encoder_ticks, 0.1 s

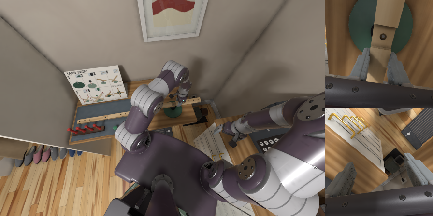R joints 10 4 27 130 3 19 -13, 325 -229 244, -1 1 -100, 0 100 1, 94. L joints -13 46 30 73 -7 33 -36, 507 105 105, -4 7 -100, 81 58 1, 36. Torso joints 815. Base. Camera 36 27 876, 43 20 -88, 42 -91 -1
2163,2090,2355,3526,2078,2262,1903,94,1901,2571,2393,2883,1970,2418,1641,36,815,0,0,2048

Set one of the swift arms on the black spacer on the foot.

2163,2090,2355,3525,2078,2262,1904,94,1902,2578,2393,2877,1968,2419,1642,0,815,0,0,2048
